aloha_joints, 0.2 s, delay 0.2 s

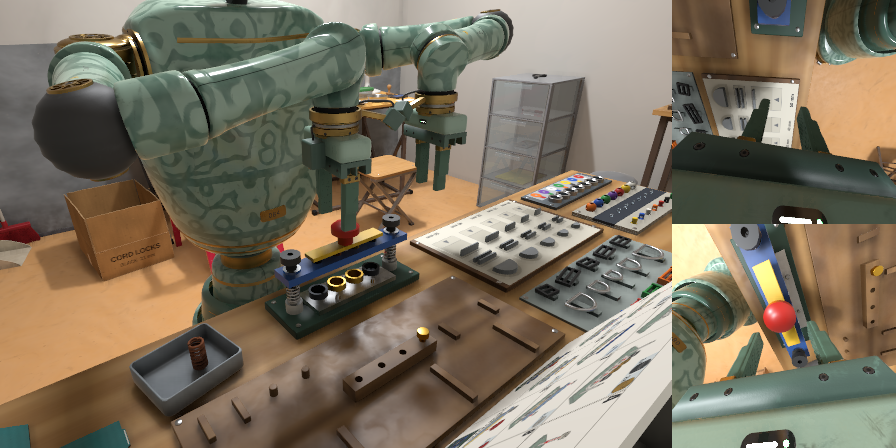R joints 94 19 -80 112 -135 124 148, 409 -33 950, -1 -1 -100, 99 -16 -1, 60. L joints 111 51 -99 129 126 -102 8, 395 194 945, 1 0 -100, -98 20 -1, 38. Torso joints 264. Base. Camera 856 -382 1199, -71 56 -43, 62 78 -2
[1.943, 0.895, -1.736, 2.259, 2.192, -1.786, 0.139, 0.35, 1.648, 0.336, -1.401, 1.949, -2.362, 2.161, 2.584, 0.54, 0.264, 0.000, 0.000, 0.000]

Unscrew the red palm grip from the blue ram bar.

[1.965, 0.915, -1.761, 2.264, 2.191, -1.771, 0.281, 0.35, 1.654, 0.283, -1.411, 1.911, -2.360, 2.144, 2.548, 0.54, 0.264, 0.000, 0.000, 0.000]
